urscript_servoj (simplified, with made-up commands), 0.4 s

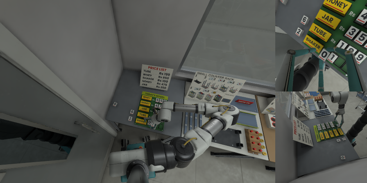R joints 70 69 -105 134 -121 53 0, 279 -137 66, 11 31 -94, -30 -90 -33, 44, tips 0 -28 199, 25 14 200, -25 14 200. Torso joints 449. Base. Camera 42 -17 1154, 45 -5 -89, -12 -99 0
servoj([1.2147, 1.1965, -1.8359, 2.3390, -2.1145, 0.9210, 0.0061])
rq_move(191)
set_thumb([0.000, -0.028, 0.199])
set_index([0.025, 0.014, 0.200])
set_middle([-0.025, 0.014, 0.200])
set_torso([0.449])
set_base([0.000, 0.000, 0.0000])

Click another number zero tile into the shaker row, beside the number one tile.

servoj([1.1972, 1.4321, -1.9016, 2.3327, -2.0671, 0.7976, -0.2168])
rq_move(212)
set_index([0.021, 0.013, 0.199])
set_middle([-0.020, 0.013, 0.199])
